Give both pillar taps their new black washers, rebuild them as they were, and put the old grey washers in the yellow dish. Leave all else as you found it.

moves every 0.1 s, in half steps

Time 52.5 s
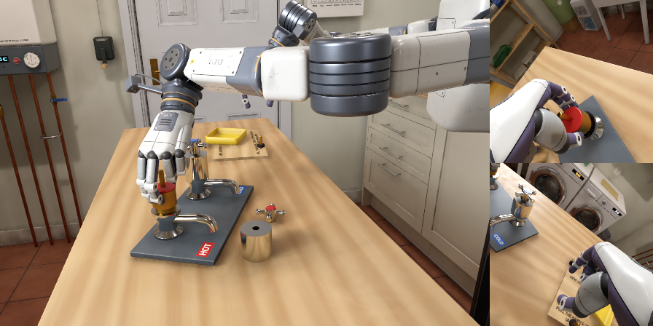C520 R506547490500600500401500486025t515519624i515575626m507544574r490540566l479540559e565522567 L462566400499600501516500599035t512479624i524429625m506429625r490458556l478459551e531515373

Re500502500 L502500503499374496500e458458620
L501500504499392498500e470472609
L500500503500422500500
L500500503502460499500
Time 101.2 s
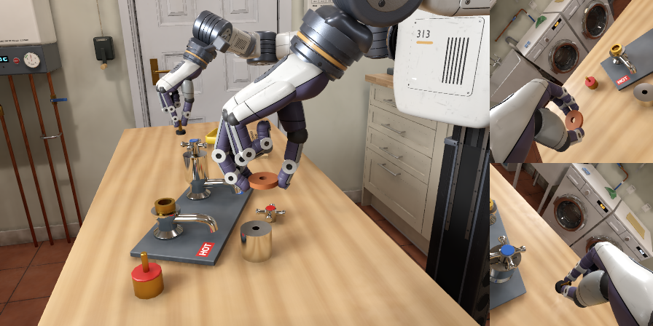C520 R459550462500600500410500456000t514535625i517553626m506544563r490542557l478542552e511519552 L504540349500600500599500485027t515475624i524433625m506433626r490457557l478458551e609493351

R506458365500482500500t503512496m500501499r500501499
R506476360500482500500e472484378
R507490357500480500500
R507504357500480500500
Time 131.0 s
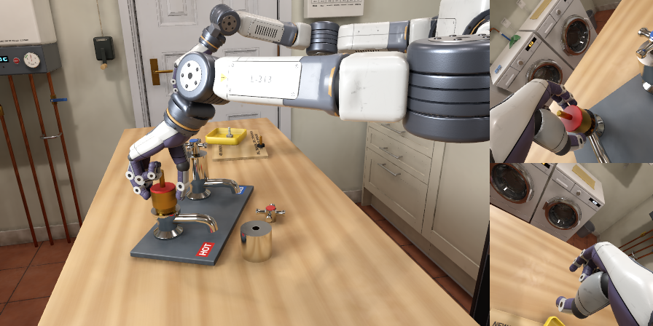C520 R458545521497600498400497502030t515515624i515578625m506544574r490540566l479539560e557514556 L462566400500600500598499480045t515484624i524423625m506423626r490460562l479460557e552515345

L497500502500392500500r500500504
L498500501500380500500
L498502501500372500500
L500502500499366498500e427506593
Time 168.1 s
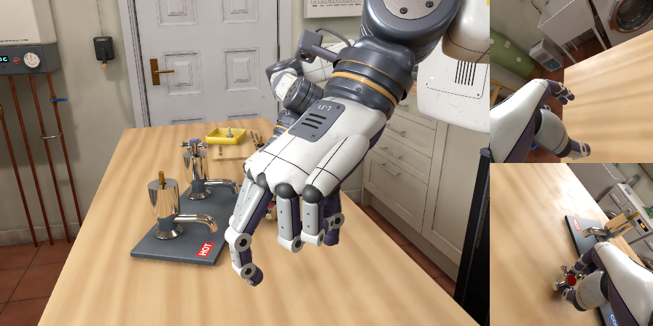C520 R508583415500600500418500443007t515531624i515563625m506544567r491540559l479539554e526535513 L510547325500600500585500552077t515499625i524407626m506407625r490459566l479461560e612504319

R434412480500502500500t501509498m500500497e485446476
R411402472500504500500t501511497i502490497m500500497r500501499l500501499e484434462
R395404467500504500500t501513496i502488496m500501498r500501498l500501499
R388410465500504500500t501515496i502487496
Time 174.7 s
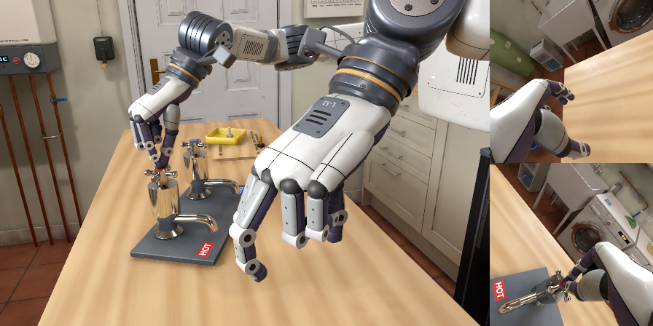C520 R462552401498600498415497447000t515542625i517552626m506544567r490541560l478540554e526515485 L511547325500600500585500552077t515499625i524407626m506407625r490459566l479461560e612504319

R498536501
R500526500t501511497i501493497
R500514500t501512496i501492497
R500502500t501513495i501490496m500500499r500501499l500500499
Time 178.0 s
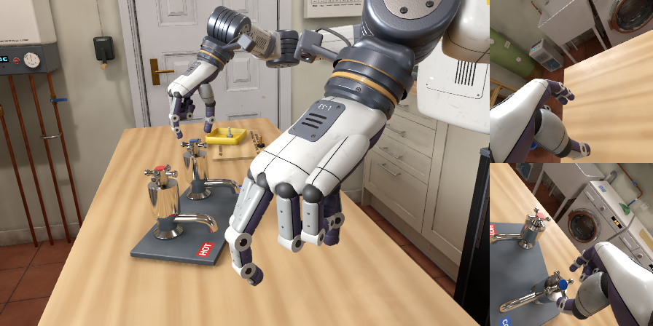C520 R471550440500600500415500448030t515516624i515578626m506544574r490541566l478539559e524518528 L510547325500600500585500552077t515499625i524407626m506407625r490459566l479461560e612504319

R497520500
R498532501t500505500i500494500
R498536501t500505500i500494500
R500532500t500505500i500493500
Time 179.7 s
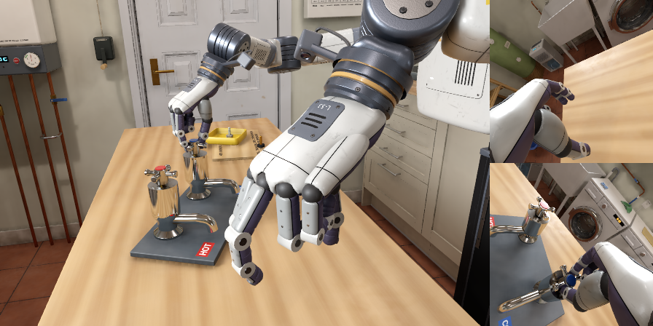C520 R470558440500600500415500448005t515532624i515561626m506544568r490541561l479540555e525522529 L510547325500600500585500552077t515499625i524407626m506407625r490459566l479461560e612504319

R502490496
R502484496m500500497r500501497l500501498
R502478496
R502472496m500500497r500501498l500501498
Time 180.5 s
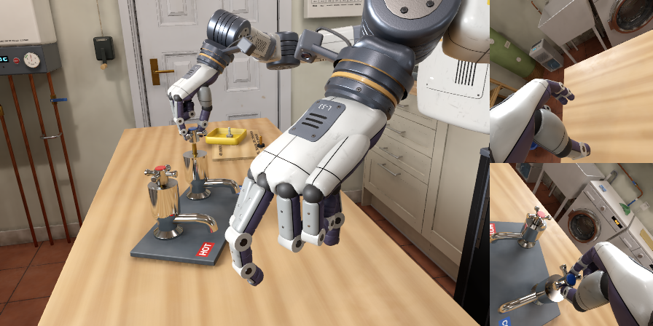C520 R471551439500600500415500448005t516533624i515561626m507545563r490542556l478541551e524519528 L510547325500600500585500552077t515499625i524407626m506407625r490459566l479461560e612504319

R500488500t503529487i507465482m500501498r500501498
Rt502521492i505472488r500501498l500501499
hold
Rt503527489i506469485r500501500
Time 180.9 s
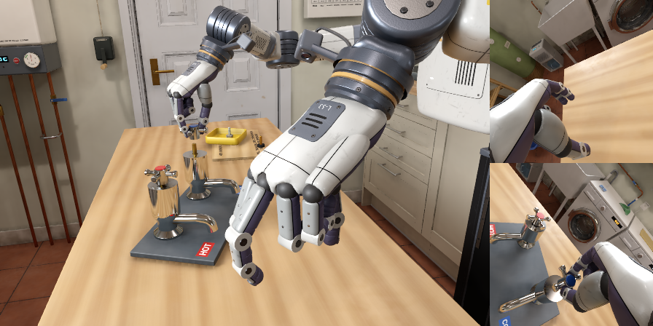C520 R471550440500600500415500448007t515531624i517560626m507546562r490543555l478543550e524518527 L510547325500600500585500552077t515499625i524407626m506407625r490459566l479461560e612504319

Rt504532486i506466482m500499501l500500501
Rt504536483i507462479
R498500501t505539480i509459476l501499501
Rt505541479i509458474
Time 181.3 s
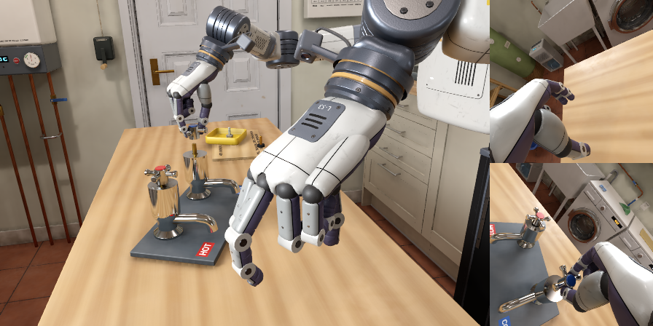C520 R471550440500600500415500448006t515532624i516560626m507545562r490544555l478542551e524518527 L510547325500600500585500552077t515499625i524407626m506407625r490459566l479461560e612504319

hold
Rt506540479
hold
hold
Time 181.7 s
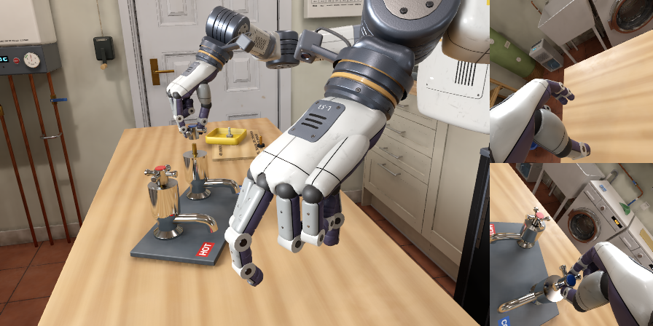C520 R470550440500600500415500448005t515532624i516560626m507545562r490544555l478542551e524518527 L510547325500600500585500552077t515499625i524407626m506407625r490459566l479461560e612504319

R505500526t505533484i508463480
R511502554t504528488i506467484e514498555
R518516587t503525490i505471487e526508583
R523536603t502523492i505474489e537516598
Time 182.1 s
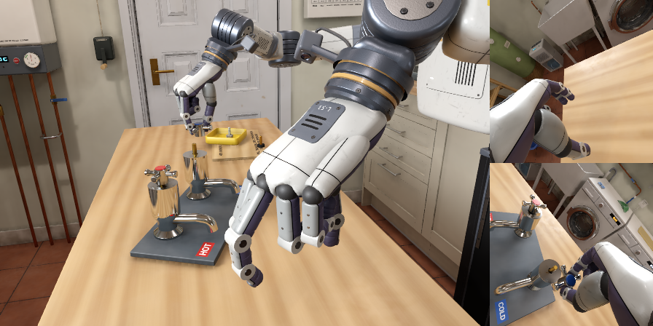C520 R473552451500600500415500448006t516531624i516560626m507545562r490544555l478542551e526519536 L510547325500600500585500552077t515499625i524407626m506407625r490459566l479461560e612504319

R523562603t502521493i504475490e545526599
R520582593t502520494i503477491
R516600571t502520494i504479492
R512610552t502519493
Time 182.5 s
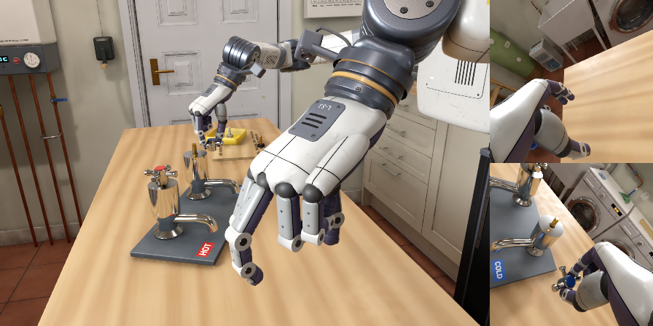C520 R477568467500600500415500448007t515530625i516560626m507545562r490544555l478542551e535525553 L510547325500600500585500552077t515499625i524407626m506407625r490459566l479461560e612504319

R506604531t502519494i503481493
R503590518
R502566506t502518494
R500544500
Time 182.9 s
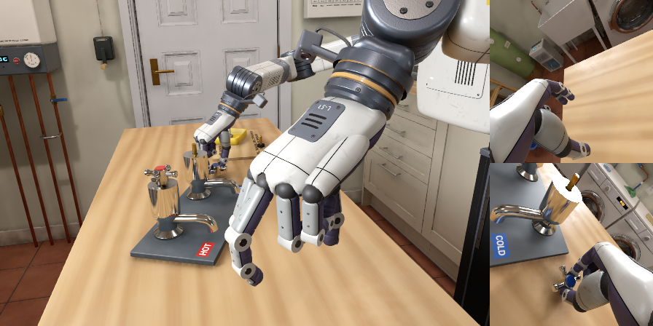C520 R477584471500600500415500448007t515530624i515560626m507545562r490544555l478542551e539532556 L510547325500600500585500552077t515499625i524407626m506407625r490459566l479461560e612504319

R500520497
Ri503481493
hold
hold
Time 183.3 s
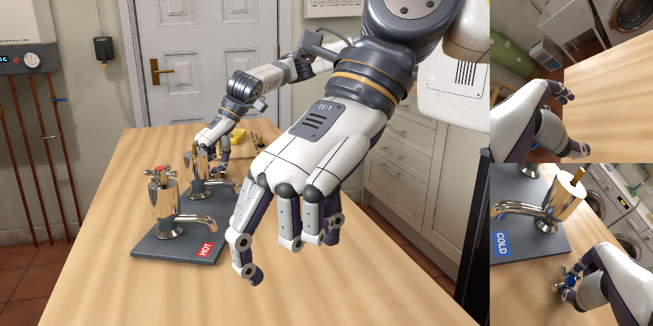C520 R477586470500600500415500448007t515530624i515560626m507545562r490544555l478542551e539533556 L510547325500600500585500552077t515499625i524407626m506407625r490459566l479461560e612504319

R498500501500498500500t502513496i503486495
Rt501504499i501495499
R498500501500498500500t500499500i500501500
Rt500497500i499503500
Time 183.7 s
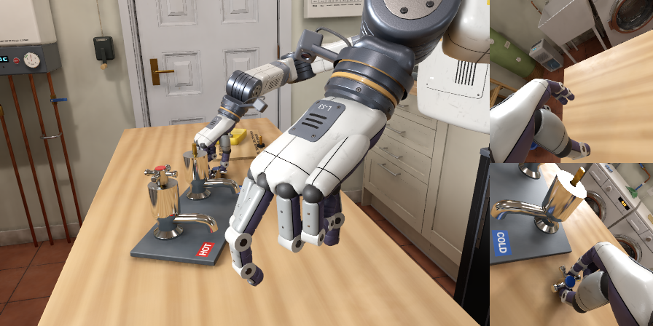C520 R477586471500600500415500447010t516528624i516561626m507545562r490544555l478542551e539533556 L510547325500600500585500552077t515499625i524407626m506407625r490459566l479461560e612504319

R500500500t500496500i499505500
R500494500t499488500i499516499m500499505r500498504l500498504
R500468500t500491500i500513499m500499504l500499503e495478504
R500438500500502500500t500496500i500507500m500499507r500498506l501498506
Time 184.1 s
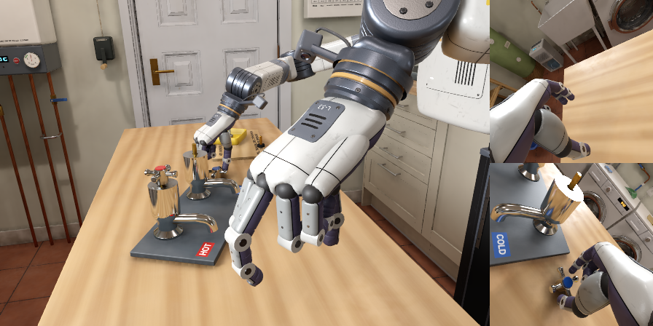C520 R477582471500600500415500447026t515518624i515575625m507544567r490542559l478540554e539532556 L510548325500600500585500552077t515499625i524407626m506407625r490459566l479461560e612504319

R502418499i500501500m500500506r500499503l501499504
R502412499500502500500i500499500m500500506l500500503
R500410500r500500502l500500502
R500410500m500500502r500500503
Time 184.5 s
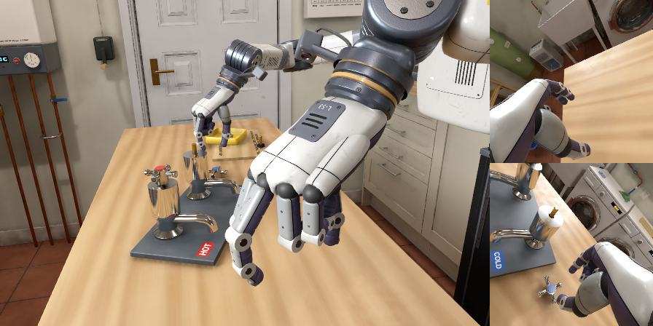C520 R477565470500600500415500448025t515519625i515574625m507544573r490541563l478539558e538525557 L510547325500600500585500552077t515499625i524407626m506407625r490459566l479461560e612504319

R500412500r500500502
R500420500r500500502l500500501
R500448500
hold
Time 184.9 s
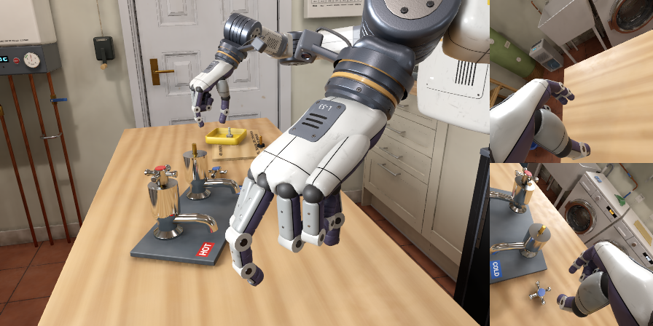C520 R477552471500600500415500448025t515519625i515574625m507544574r490541565l478539559e536520556 L510547325500600500585500552077t515499625i524407626m506407625r490459566l479461560e612504319

R500498500r500500501
hold
hold
B500500496
B500500484
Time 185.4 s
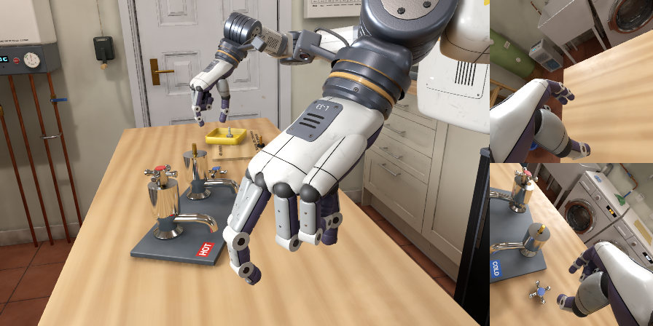C520 R478552472500600500414500449025t515519625i515574625m507544574r490541566l478539559e536520556 L509547326500600500586500552077t515499625i524407626m506407625r490459566l479461560e612504319

B500500468
B500500453
B500500441
B500500432
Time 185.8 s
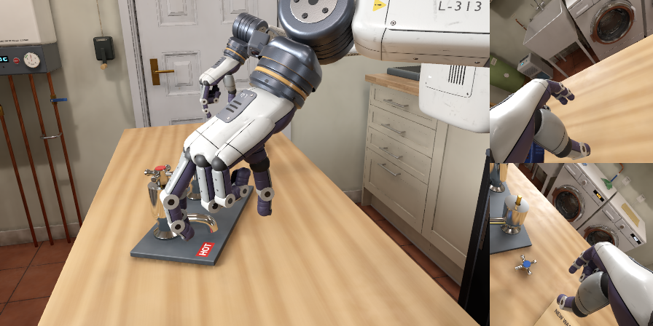C520 R481552495500600500408500462025t515519625i515574625m507544574r490541566l478539559e549520568 L491548346500600500592499538077t515499625i524407626m506407625r490459566l479461560e595504323

B500500428
R500500500 B500500430
B500500436
B500500446
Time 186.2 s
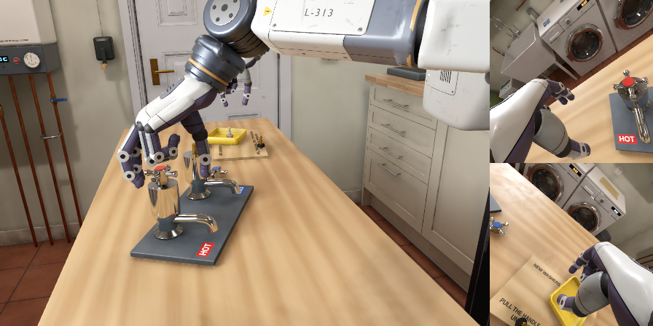C520 R491552526500600500402500481025t515519625i515574625m507544574r490541566l478539559e573520584 L471547378501600500598499519077t515499625i524407626m506407625r490459566l479461560e568504335

B500500460
B500500477
hold
hold
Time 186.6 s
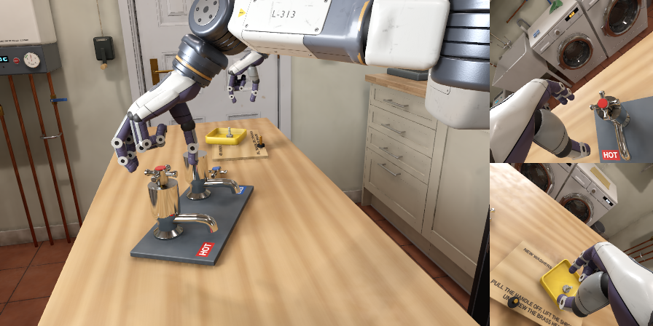C520 R495552534500600500401500486025t515519625i515574625m507544574r490541566l478539559e583520589 L467547388501600500599500514077t515499625i524407626m506407625r490459566l479461560e558504341

hold
hold
hold
L503500530500506500500
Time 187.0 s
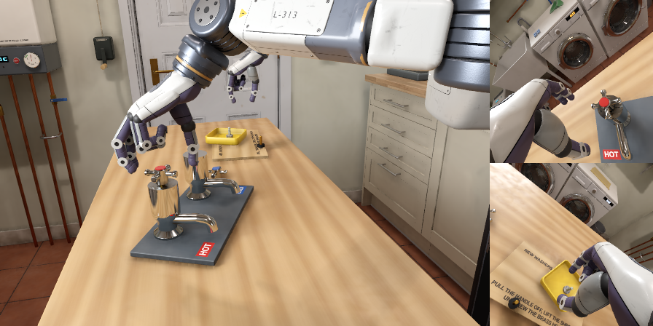C520 R495552534500600500401500486025t515519625i515574625m507544574r490541566l478539559e583520589 L467547387500600500599500514077t515499625i524407626m506407625r490459566l479461560e558504341

L504504562500512500500
L506506601500520500500
L508508620500524500500
L509508634500526500500e452492549
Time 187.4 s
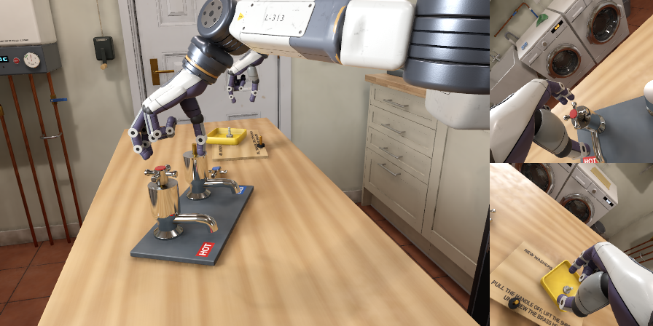C520 R495552534500600500401500486025t515519625i515574625m507544574r490541566l478539559e583520589 L468549406500600500600500500077t515499625i524407626m506407625r490459566l479461560e553504346

L509508634500526500500
L509508634500526500500
L510510628500526500500
L508512607500522500500
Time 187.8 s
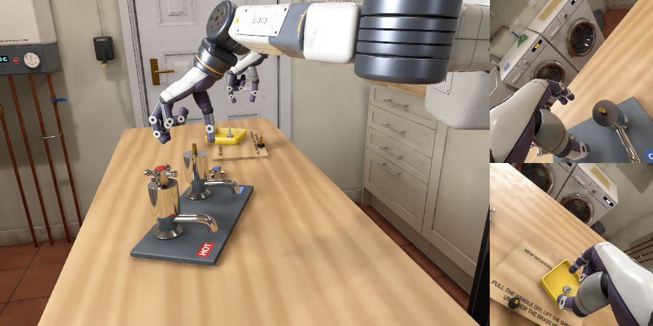C520 R495552534500600500401500486025t515519625i515574625m507544574r490541566l478539559e583520589 L470550431500600499599500483077t515499625i524407626m506407625r490459566l479461560e543504357

L506514581503516500500e473500541
L504510545503510500500
hold
L501500502
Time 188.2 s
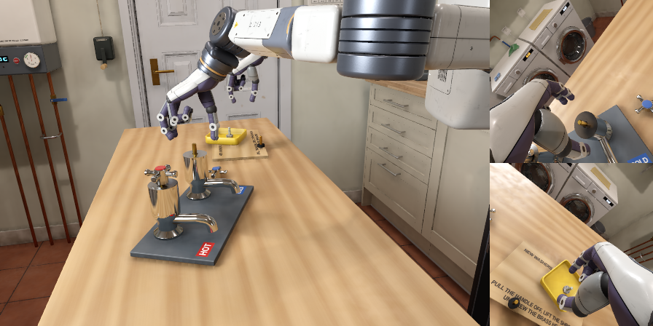C520 R495552534500600500401500486025t515519625i515574625m507544574r490541566l478539559e583520589 L471552440500600500597500477077t515499625i524407626m506407625r490459566l479461560e539504363

hold
hold
hold
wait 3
L500510497t500497500i500504500m500506501
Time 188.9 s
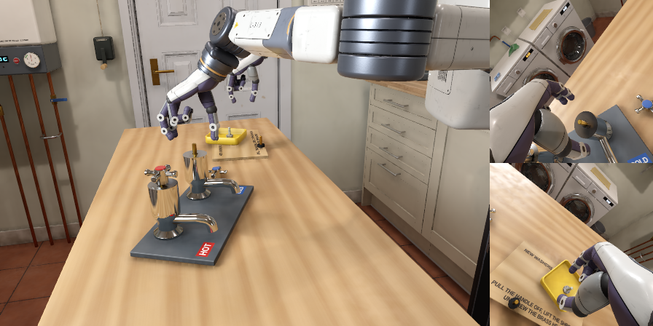C520 R495552534500600500401500486025t515519625i515574625m507544574r490541566l478539559e583520589 L471552439500600501597500477077t515499625i524407626m506407625r490459566l479461560e539504363

L502522499
L502538499t500497500i500504500
L500546500t500497500i500504500m500505500
L500550500t500497500i500504500m500505500
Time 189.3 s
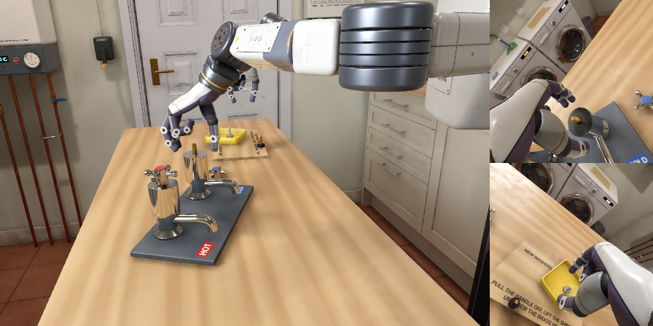C520 R495552534500600500401500486025t515519625i515574625m507544574r490541566l478539559e583520589 L471559439500600501597500477066t515495625i524413626m506414626r490459566l479461560e539507363

L500546500t500497500i500504500m500505500
L500534500t500497500i500504500m500505500
L500522500t500497500i500505500m500505500
L500512500t500496500i500505500m500506500
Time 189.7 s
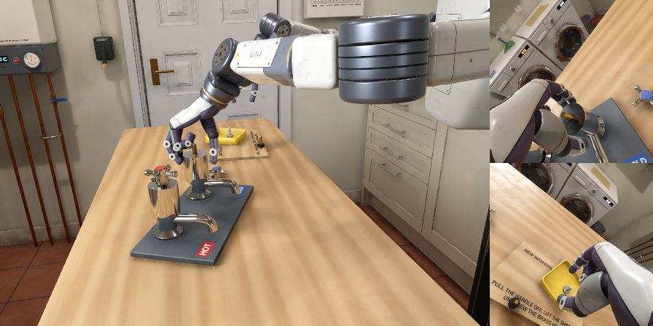C520 R495552534500600500401500486025t515519625i515574625m507544574r490541566l478539559e583520589 L471565439500600500597500477057t515492625i524419626m506421626r490459566l479461560e539510363

Li500505500m500506500
Lt500496500i500505500m500506500
Lt500496500i500505500m500501500
Lt500496500i500505500m500500499
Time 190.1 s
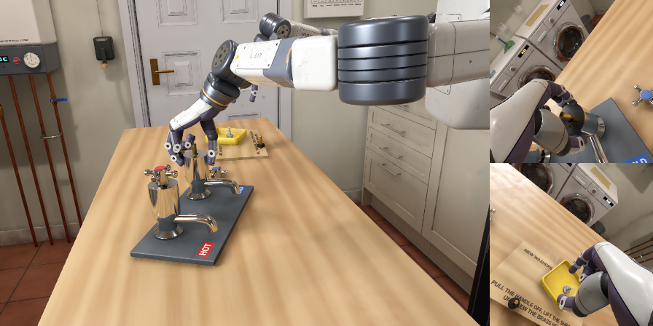C520 R495552534500600500401500486025t515519625i515574625m507544574r490541566l478539559e583520589 L471566439500600501597500477048t515487625i524424626m506424626r490459566l479461560e539510363

Lt500495500i500501500
Lt500497499i500502499m500504499
Lt501492499i499505499m500507499r500500498l500500498
Lt501487498i499509498m500509498r500500497
L500478500t501487498i499509499m500509498l501500497
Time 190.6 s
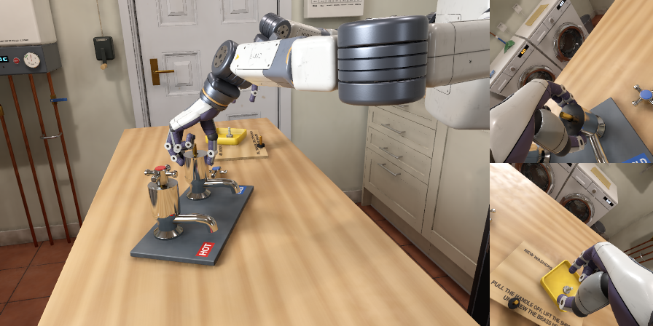C520 R495552534500600500401500486025t515519625i515574625m507544574r490541566l478539559e583520589 L471566439500600500597500477045t515485624i524425625m506425625r490460564l479461558e539510363

L502444499t501486498i499509499m500509498r500500497
L502410499r500500497l501499498e500456503
L503394500t501485498l500500498e499448506
L513404498497498500500r500500497l500500498
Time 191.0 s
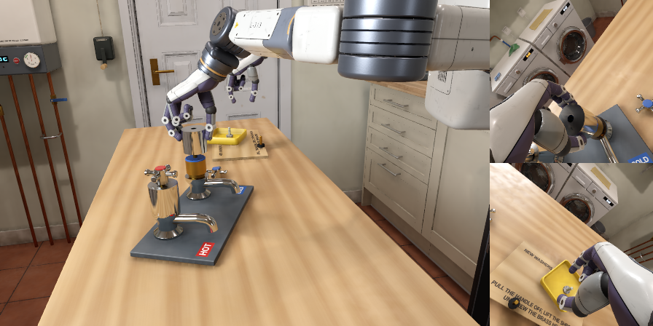C520 R495552534500600500401500486025t515519625i515574625m507544574r490541566l478539559e583520589 L471549439500600500597500478045t515486624i524425625m506426625r490460561l479460555e540504363

L533434487
L563482474500498500500r500499497l500499498
L593526460500496500500
L611560454e554522429
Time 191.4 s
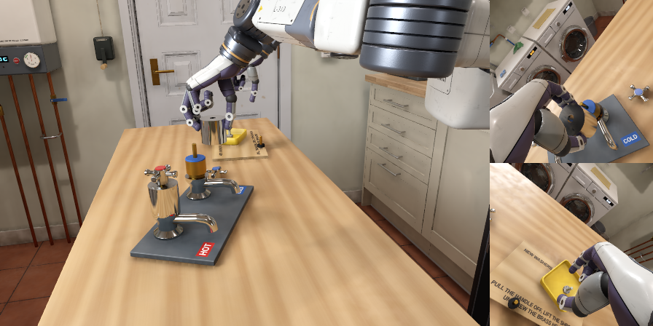C520 R495552534500600500401500486025t515519625i515574625m507544574r490541566l478539559e583520589 L484547434500600500598500480045t515486624i524425625m506426625r490459558l479460553e545502356

L616582452499496498500r500499498l500499498e558526431
L611596458500496497500
L604606461500494497500
L584604469r499498499
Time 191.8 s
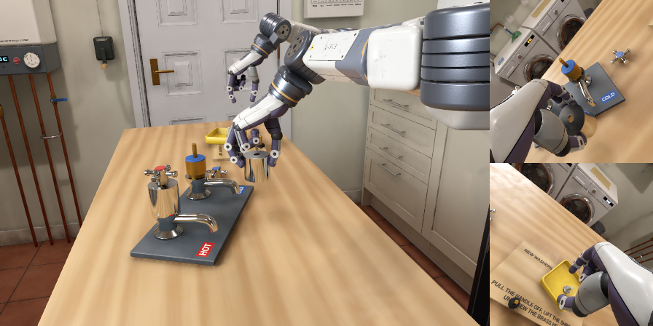C520 R495552534500600500401500486025t515519625i515574625m507544574r490541566l478539559e583520589 L505566426500600500598500483045t515486624i524425625m506426625r490458556l478459551e555508343

L562598476500496500500
L536580485
L515556494
L504532499
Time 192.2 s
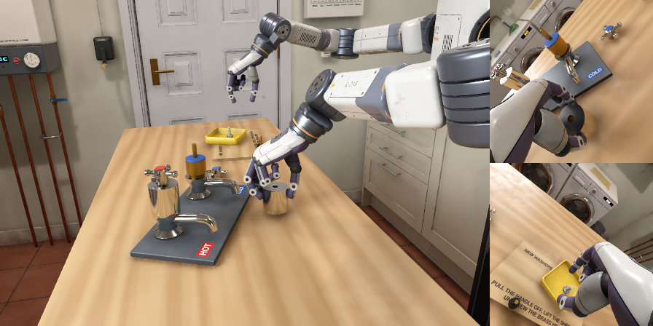C520 R495552534500600500401500486025t515519625i515574625m507544574r490541566l478539559e583520589 L512580423500600500599500484045t515486624i524425625m506426625r490457556l478459551e560515340

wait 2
L500500500
hold
Lt501489499i500506499m500506499
Lt500496500i500502500m500502500
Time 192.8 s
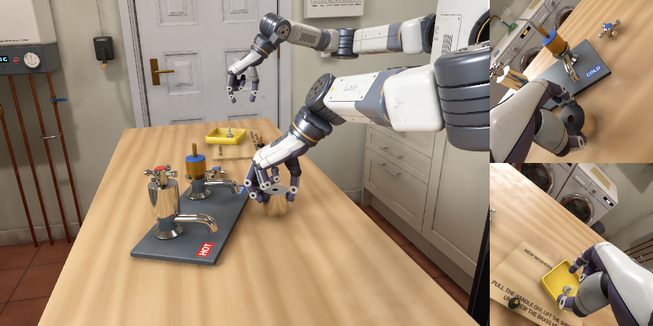C520 R495552534500600500401500486025t515519625i515574625m507544574r490541566l478539559e583520589 L512581423500600500599500484045t515486624i524425625m506426625r490457556l478459551e559516340

L500500500500498500500t500501500i500499500m500499500
Lt500503500i500497500m500497500
L500494500t500504500i500495500m500495500
L500468500t500511500i500487500m500486500r500502504l500501504e502480496
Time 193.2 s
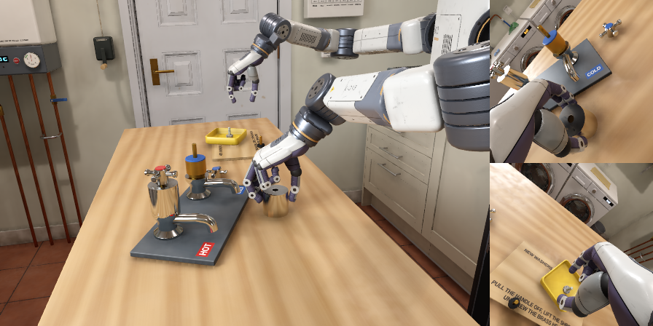C520 R495552534500600500401500486025t515519625i515574625m507544574r490541566l478539559e583520589 L512580423500600500599500485052t515489624i524422626m506423626r490457556l478459551e559516340

L496440501500508500500t500507500l500501503
L485424506500540500500t500503500m500492500r500502507l501502506
Re500500500 L471422512499572498500i500498500r500501504l501500503e525460481
L456432515500590500500r500500504l500500503e514462492
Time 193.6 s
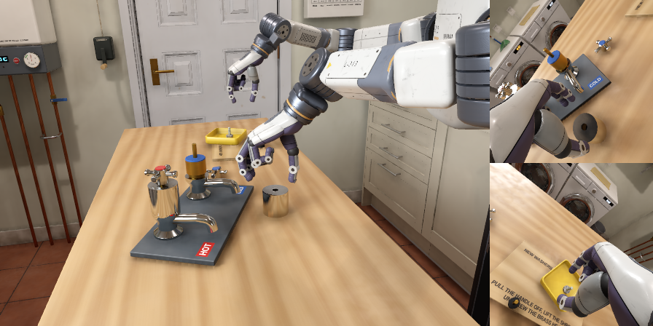C520 R495552534500600500401500486025t515519625i515574625m507544574r490541566l478539559e583520589 L509568424501600499593499463070t515496624i524411626m506411626r490459562l478460556e562510338

L445442520502588499500r500500502l500500502e494470505
L440454523503584500500r500500502e475484519
L437458526501584502500r500500502e457490535
L437464526501584502500l501500501e444508548
